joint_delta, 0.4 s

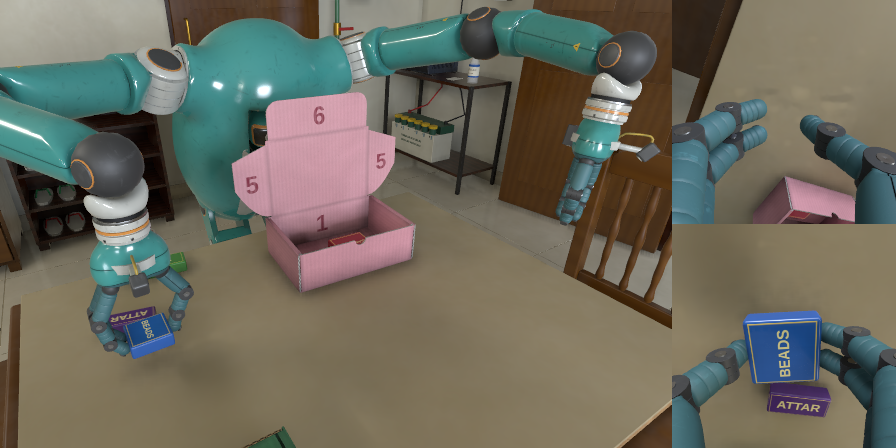R joints 85 86 -61 98 -88 83 -59, 514 -382 70, 1 -1 -100, 3 -100 1, 50, tips 0 -34 145, 12 33 147, -12 33 146. L joints 125 49 -109 39 -48 82 -53, 685 247 161, 0 -19 -98, 44 -88 17, 25, tips 0 21 145, 12 -21 147, -12 -21 147. Torso joints 387. Base. Camera 1047 -405 475, -76 46 -46, 51 86 0

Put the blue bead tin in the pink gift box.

R588514504549544574655485t500514497i500489498m500489498 L504502500502500501501501t500500500i500500500m500500500 T498
